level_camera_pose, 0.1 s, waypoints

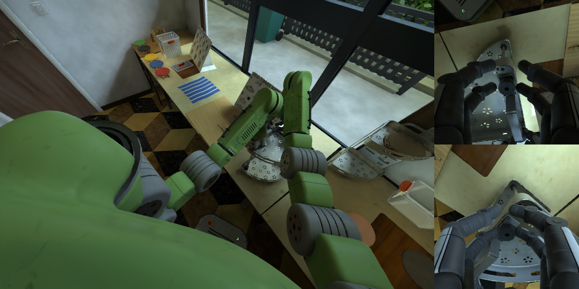R 293 581 472, 0 100 0, 97 0 -26, 8, tips 18 -13 145, 18 11 144, -18 18 146, -18 -18 146. L 163 580 368, 0 100 0, -38 0 93, 28, tips 18 22 146, 18 -22 146, -18 -22 147, -18 22 147. Base. Camera 899, 0 85 53, 100 0 0
R573645368500600500597500474008t500500500i500500500m500500500r500500500 L541645342500600500462500593028t500500500i500500500m500500500r500500500 B500500500

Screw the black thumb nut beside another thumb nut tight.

R576645366500600500561500421001t500508497i500490496m500482493r500517493 L542645340500600500424500565029i500499500m500499500r500501500 B500499500
